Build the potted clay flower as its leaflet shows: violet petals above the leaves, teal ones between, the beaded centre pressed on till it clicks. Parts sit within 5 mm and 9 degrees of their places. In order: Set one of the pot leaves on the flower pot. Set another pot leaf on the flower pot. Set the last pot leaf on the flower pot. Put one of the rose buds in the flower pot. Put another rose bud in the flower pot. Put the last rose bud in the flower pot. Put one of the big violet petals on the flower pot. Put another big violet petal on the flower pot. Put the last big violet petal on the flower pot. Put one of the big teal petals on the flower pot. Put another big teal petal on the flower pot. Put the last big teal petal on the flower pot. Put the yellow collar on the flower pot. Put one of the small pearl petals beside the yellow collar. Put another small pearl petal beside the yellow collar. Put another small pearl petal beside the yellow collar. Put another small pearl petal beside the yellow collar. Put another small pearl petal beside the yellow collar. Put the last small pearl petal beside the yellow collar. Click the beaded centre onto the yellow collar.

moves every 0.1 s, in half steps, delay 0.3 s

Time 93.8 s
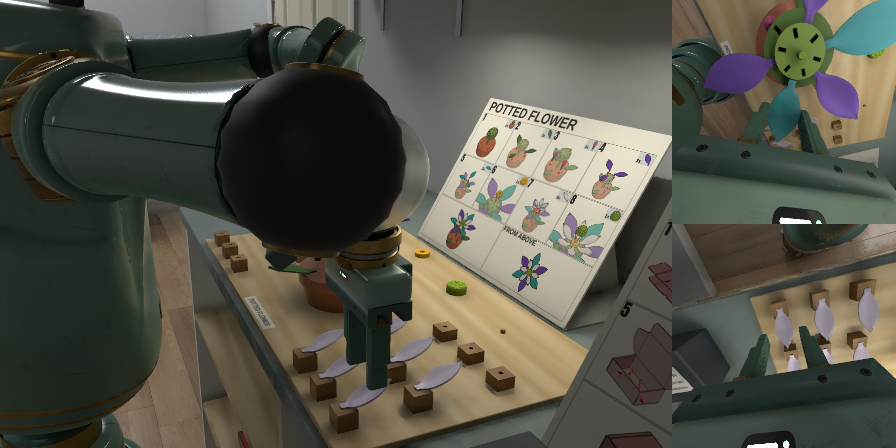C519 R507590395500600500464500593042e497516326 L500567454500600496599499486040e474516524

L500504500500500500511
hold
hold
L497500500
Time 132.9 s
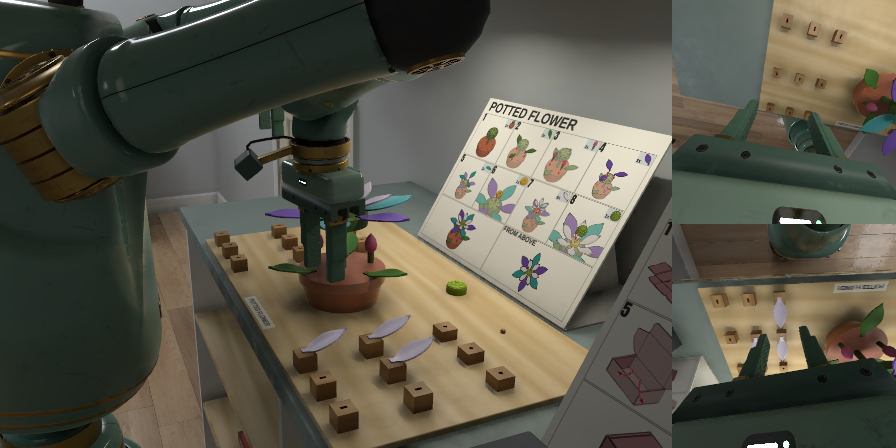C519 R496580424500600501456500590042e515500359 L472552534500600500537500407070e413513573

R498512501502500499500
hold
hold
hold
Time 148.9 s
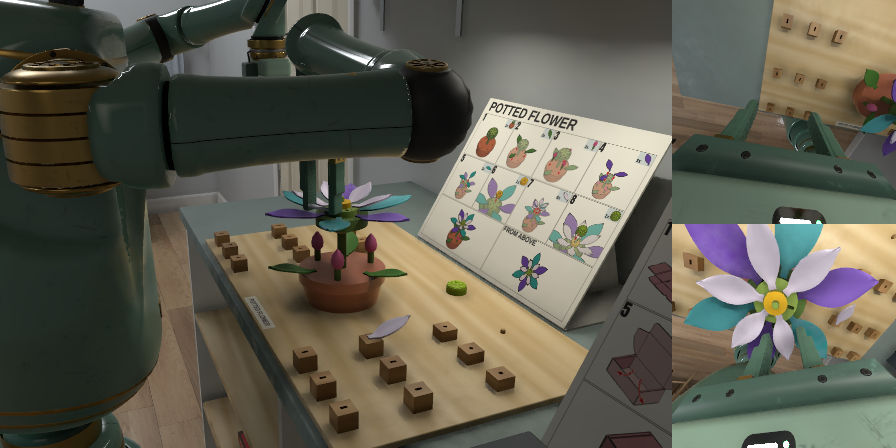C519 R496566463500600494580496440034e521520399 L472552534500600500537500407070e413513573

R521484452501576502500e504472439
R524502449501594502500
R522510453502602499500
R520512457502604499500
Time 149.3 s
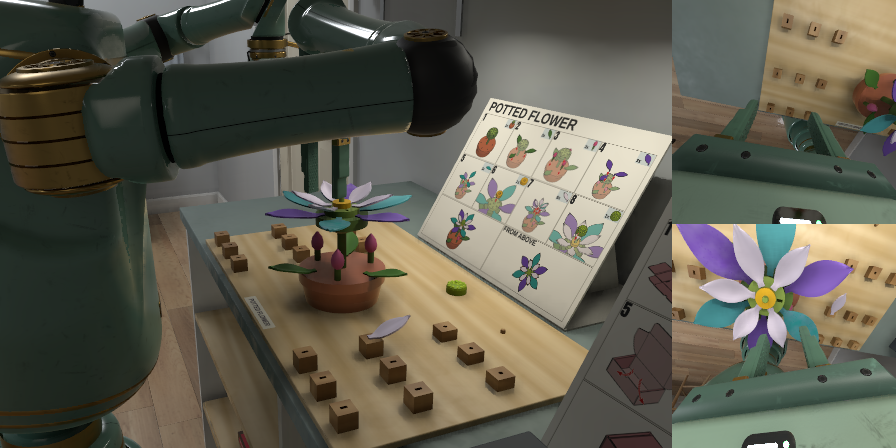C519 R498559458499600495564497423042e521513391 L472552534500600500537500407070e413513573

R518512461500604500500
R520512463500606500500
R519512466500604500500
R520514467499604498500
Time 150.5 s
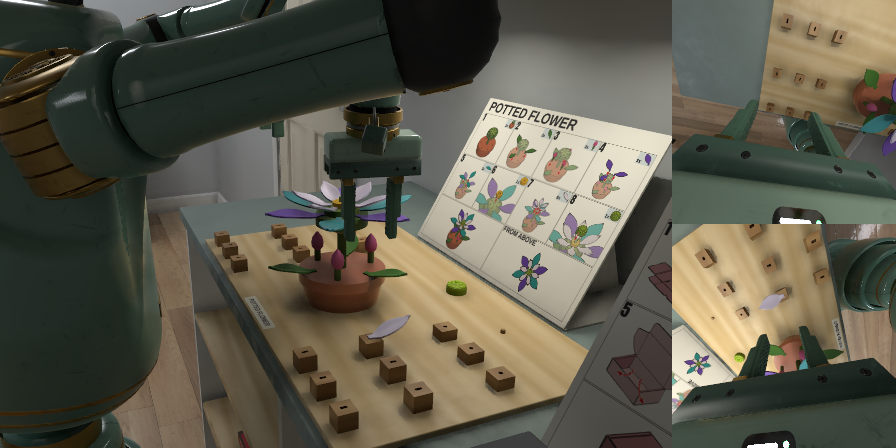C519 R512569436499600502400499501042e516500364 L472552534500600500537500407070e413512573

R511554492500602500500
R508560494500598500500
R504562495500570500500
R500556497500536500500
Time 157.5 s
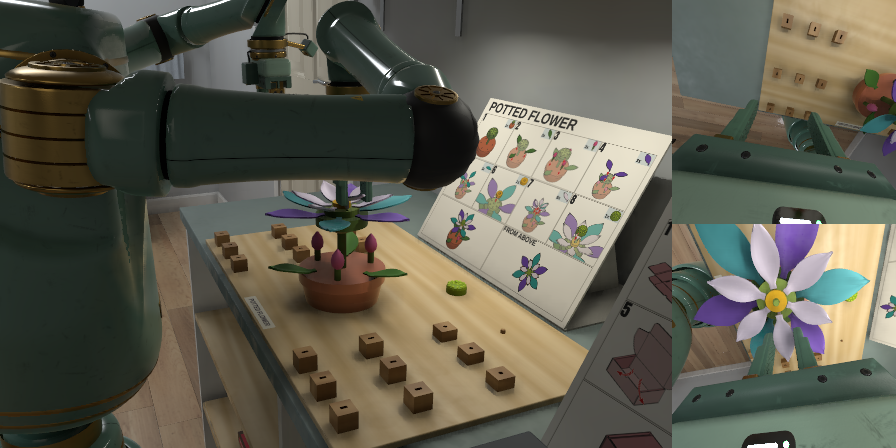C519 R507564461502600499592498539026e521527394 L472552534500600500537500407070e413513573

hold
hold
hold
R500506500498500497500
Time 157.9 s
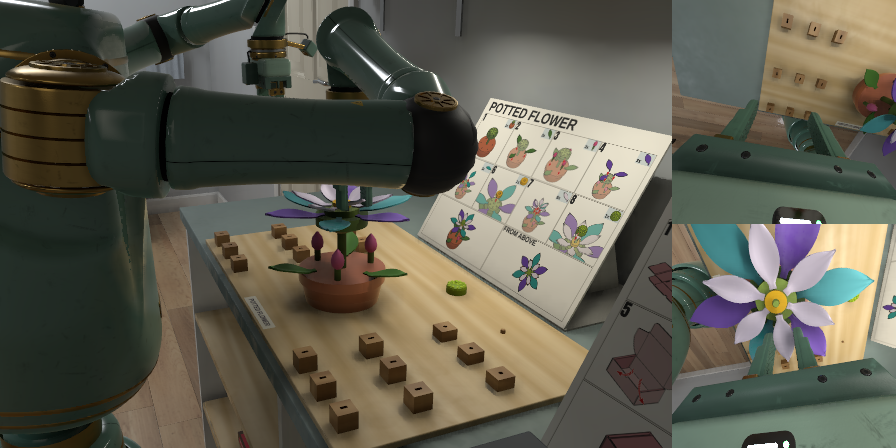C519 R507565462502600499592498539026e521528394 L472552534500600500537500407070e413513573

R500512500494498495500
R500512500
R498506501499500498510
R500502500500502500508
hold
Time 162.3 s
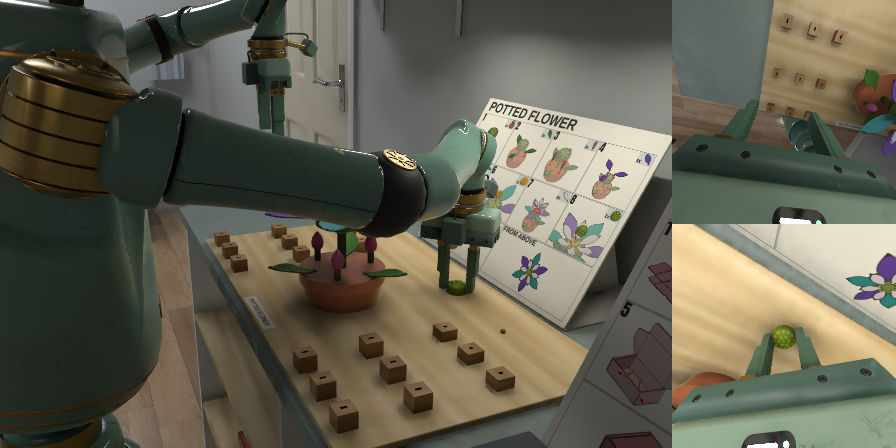C519 R548603476500600500589500455031e513545413 L472552534500600500537500407070e413513573

R497384500
R494380499
R483382498
R465390496
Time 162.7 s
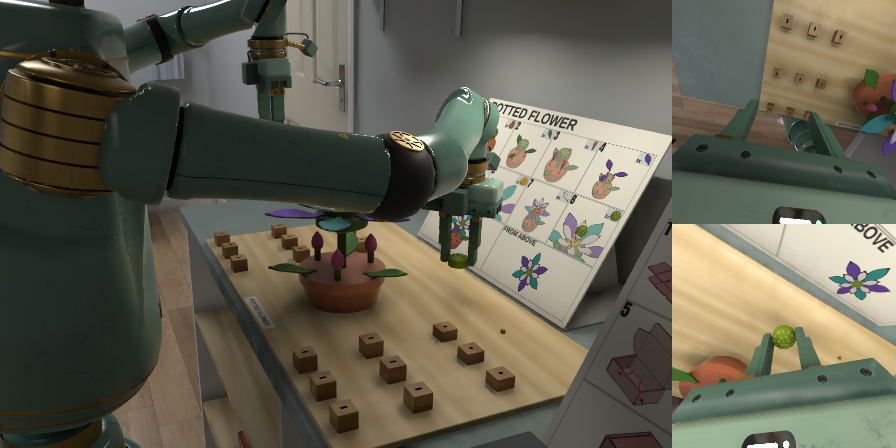C519 R548589476501600500589499455031e515539412 L472552534500600500537500407070e413513573

R434414495500498500500
R406442491
R387472490
R382490489
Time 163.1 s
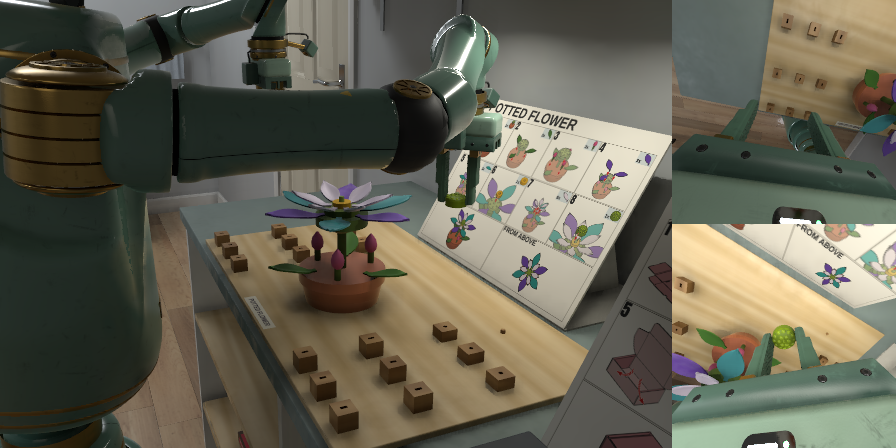C519 R544565476501600500589499455031e517526410 L472552534500600500537500407070e413513573

R379502488
R382506489
R408514491
R438520494
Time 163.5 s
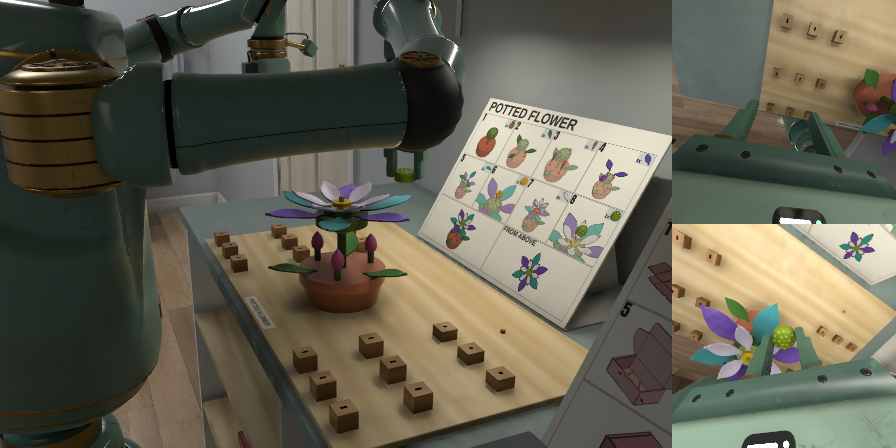C519 R520557474502600500589498455031e520518403 L472552534500600500537500407070e413513573

R470516497
R489506498
R497500500
hold
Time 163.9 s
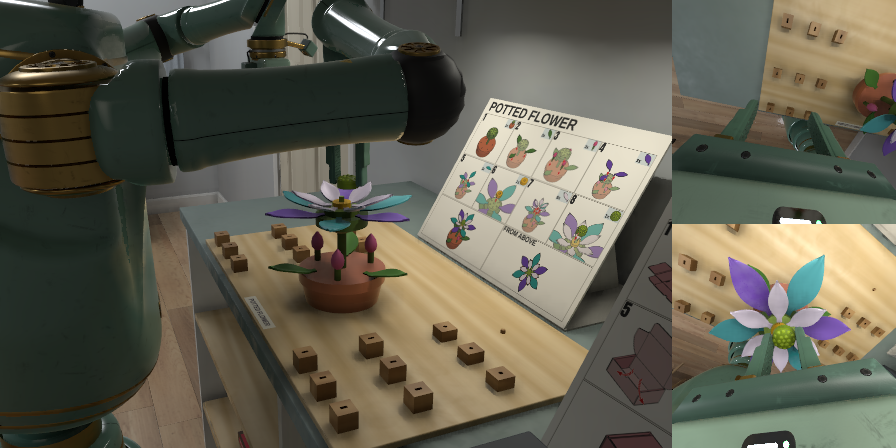C519 R503560472501600500589499455031e520518403 L472552534500600500537500407070e413513573

R500500500
R501504502
R501506502
R498506501
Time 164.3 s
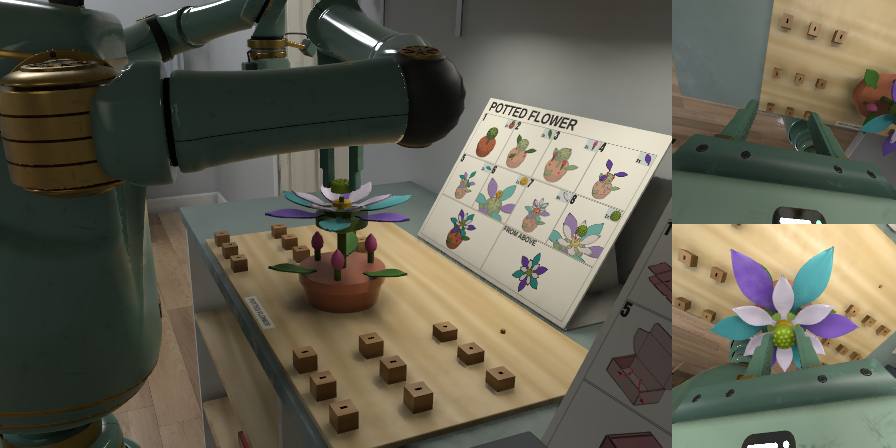C519 R503561472501600500589499455031e520519403 L472552534500600500537500407070e413513573

R497506500
R499506498
R498506497
R499506498
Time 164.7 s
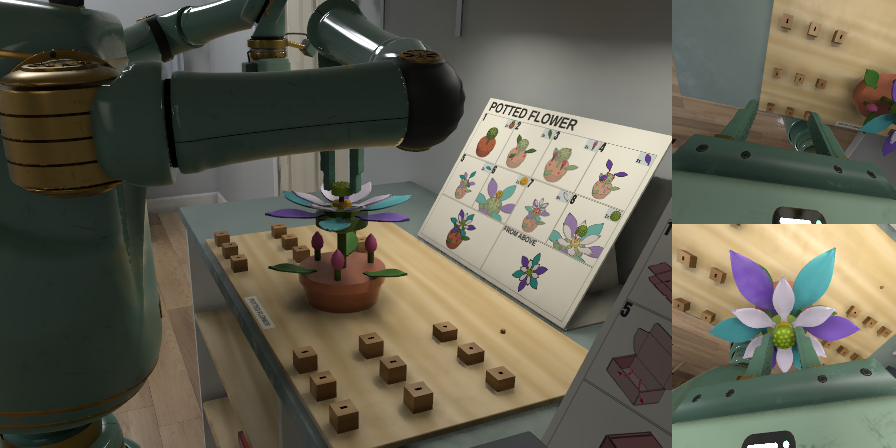C519 R503562472501600500589499455031e520520404 L472552534500600500537500407070e413513573

R499506498
R500504500
hold
hold
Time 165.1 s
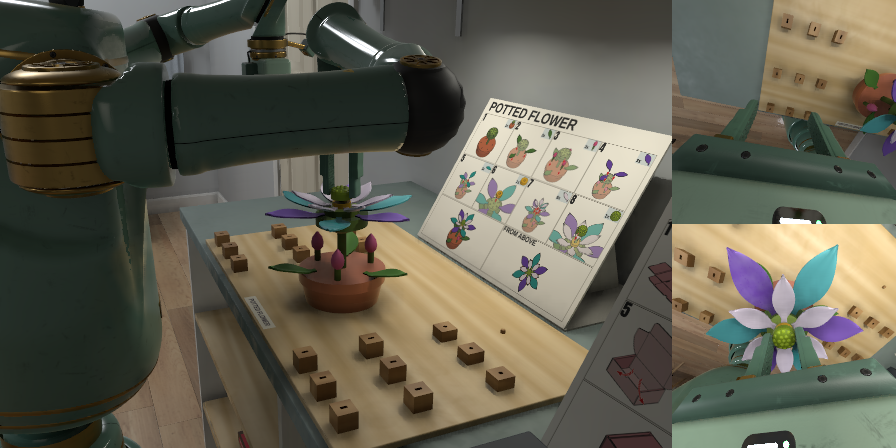C519 R503564472501600500589499455031e520521403 L472552534500600500537500407070e413513573

hold
R499506498498500501500
R499514498497500502500
R500516500497500502500
R500522500
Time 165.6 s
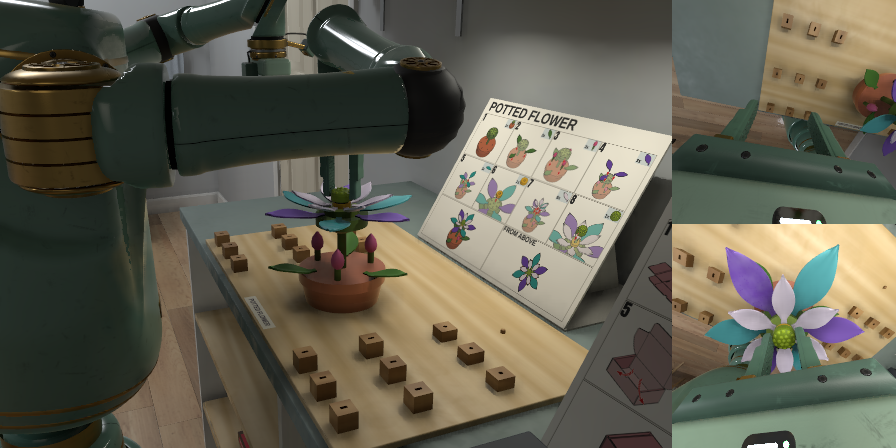C519 R503564472501600500589499455031e520521403 L472552534500600500537500407070e413513573

R500522500
hold
R499506498
R499494498
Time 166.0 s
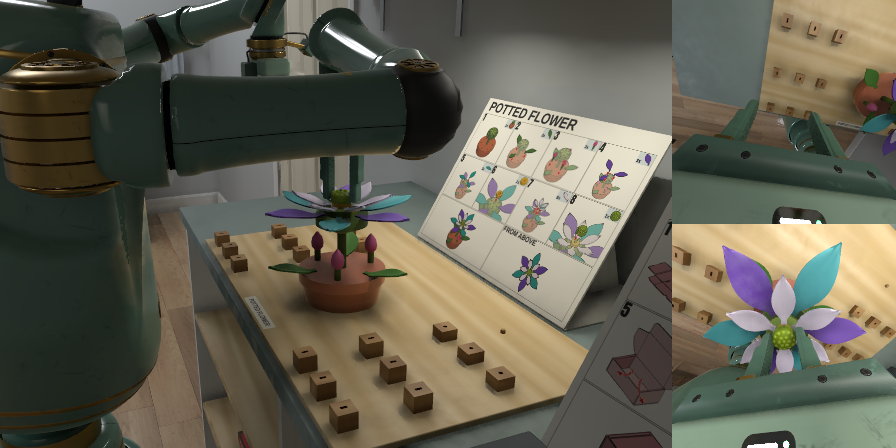C519 R503566472500600498589500455032e520522404 L472552534500600500537500407070e413513573

R499490498
R500486500
hold
hold
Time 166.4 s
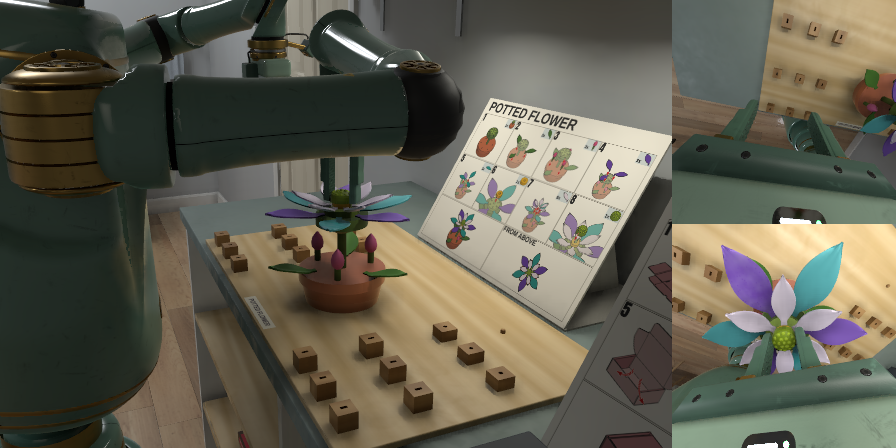C519 R503566472499600498589500455031e520522404 L472552534500600500537500407070e413513573

R497486500
hold
hold
hold
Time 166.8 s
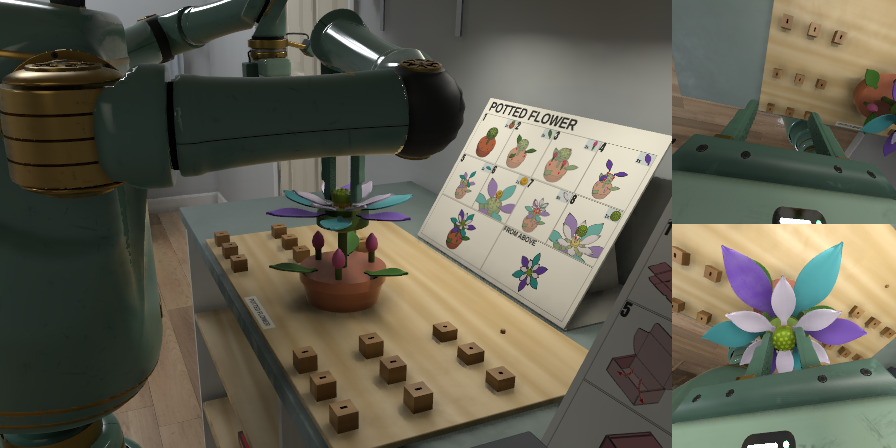C519 R503565472499600498589500455031e520521404 L472552534500600500537500407070e413513573

R497496500
R497500500500500500510
R497500500500500500508
hold
hold
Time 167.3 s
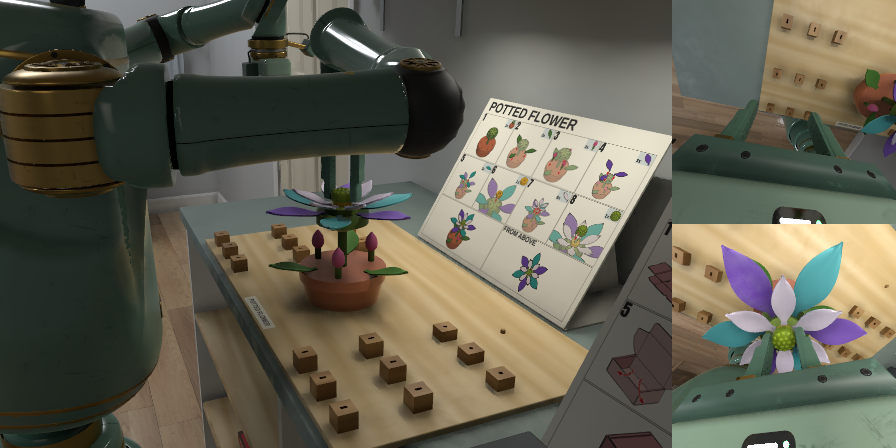C519 R503566472499600498589500455031e520522404 L472552534500600500537500407070e413513573

R500498497
R499482498
R499464496500500500531
R502446486
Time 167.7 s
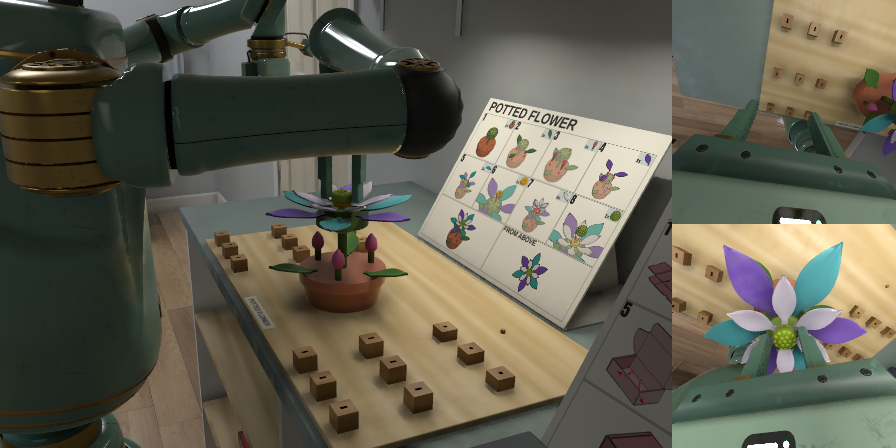C519 R503565472499600498589500455039e520521404 L472552534500600500537500407070e413513573

R506434468
R512422443502500499500
R518418421
R520420407502500499500
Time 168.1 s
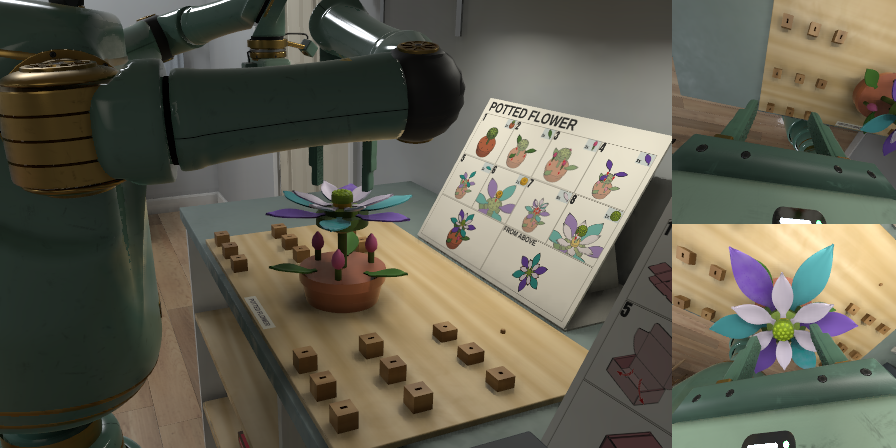C519 R503557470499600498589500455070e520513401 L472552534500600500537500407070e413513573

R520430407
R515456426500500500500
R510482450
R506496475
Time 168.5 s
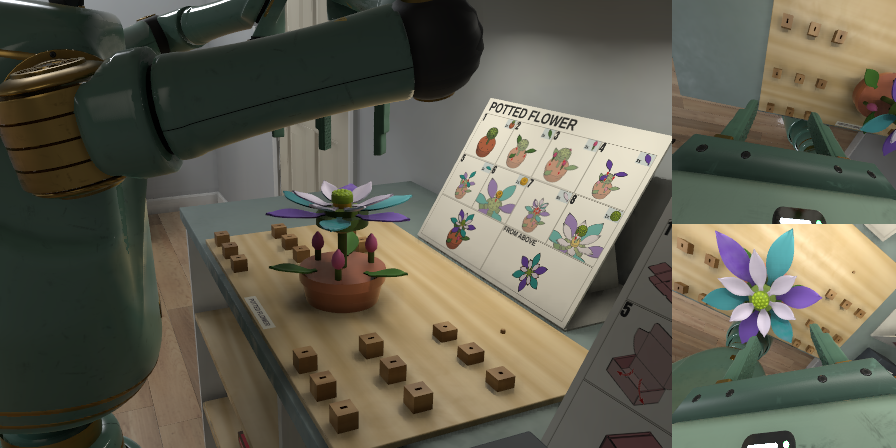C519 R507541454500600500589500455070e520502383 L472552534500600500537500407070e413513573

R503500490
hold
hold
hold
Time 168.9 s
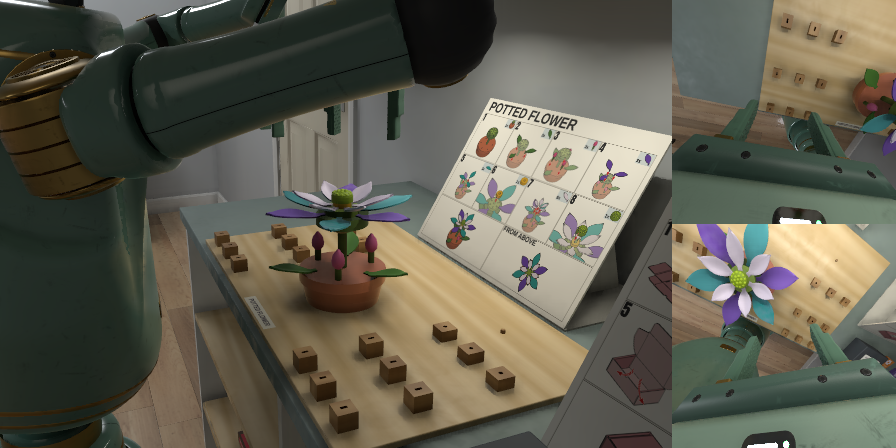C519 R509537445500600500589500455070e519501376 L472552534500600500537500407070e413513573

hold
hold
hold
hold
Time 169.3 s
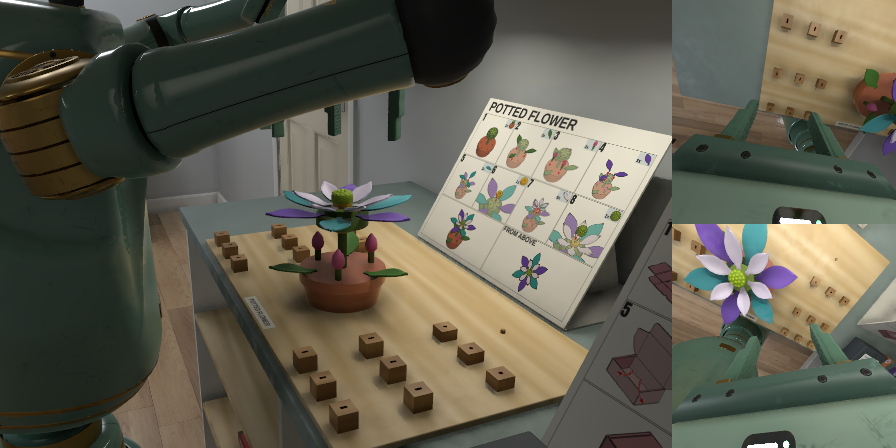C519 R509537445500600500589500455070e519501376 L472552534500600500537500407070e413513573

hold
hold
hold
hold
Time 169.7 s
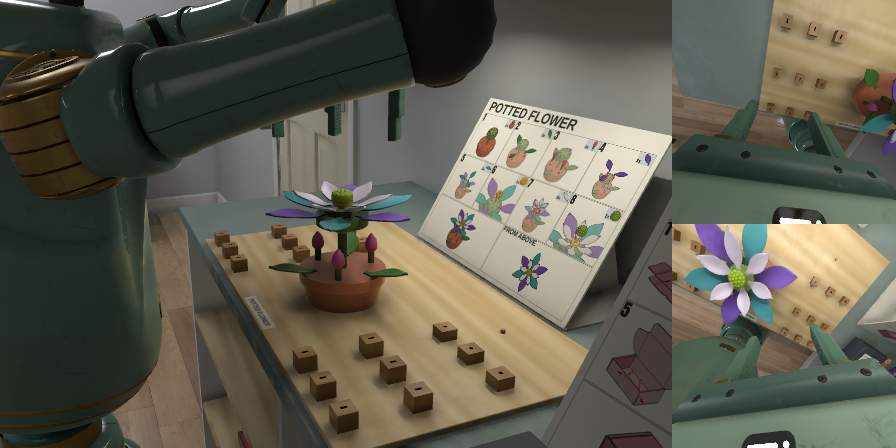C519 R509537445500600500589500455070e519501376 L472552534500600500537500407070e413513573

done
